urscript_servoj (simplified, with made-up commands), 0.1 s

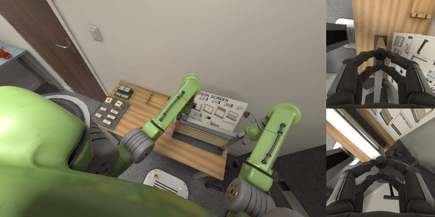R joints 11 -31 89 53 59 -146 90, 450 -269 1036, 0 0 -100, 74 -67 0, 20, tips 18 -17 147, 18 19 146, -18 7 143, -18 -7 143. L joints -20 -22 83 52 61 -149 -94, 453 60 1037, 0 0 -100, 100 8 0, 21, tips 19 18 147, 18 -19 147, -18 -7 143, -18 8 143. Torso joints 822. Base. Camera 97 26 1655, 49 21 -85, 40 -92 0
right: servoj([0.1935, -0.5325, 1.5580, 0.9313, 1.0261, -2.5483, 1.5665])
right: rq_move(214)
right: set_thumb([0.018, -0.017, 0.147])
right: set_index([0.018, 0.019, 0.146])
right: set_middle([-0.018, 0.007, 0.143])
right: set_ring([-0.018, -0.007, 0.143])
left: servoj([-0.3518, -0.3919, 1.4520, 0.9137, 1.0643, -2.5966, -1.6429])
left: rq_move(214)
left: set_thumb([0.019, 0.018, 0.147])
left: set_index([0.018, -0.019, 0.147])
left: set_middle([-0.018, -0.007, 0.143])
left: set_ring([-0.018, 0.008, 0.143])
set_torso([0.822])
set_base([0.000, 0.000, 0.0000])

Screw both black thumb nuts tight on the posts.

right: servoj([0.1755, -0.5645, 1.5722, 0.9465, 1.0205, -2.5424, 2.0588])
right: rq_move(245)
right: set_thumb([0.018, -0.007, 0.143])
right: set_index([0.018, 0.004, 0.141])
right: set_middle([-0.018, 0.004, 0.142])
right: set_ring([-0.018, -0.003, 0.142])
left: servoj([-0.3557, -0.4242, 1.4533, 0.9523, 1.0829, -2.6214, -2.0936])
left: rq_move(244)
left: set_thumb([0.019, 0.009, 0.144])
left: set_index([0.018, -0.006, 0.143])
left: set_middle([-0.018, -0.008, 0.143])
left: set_ring([-0.018, 0.009, 0.143])
set_base([0.000, 0.000, -0.0002])
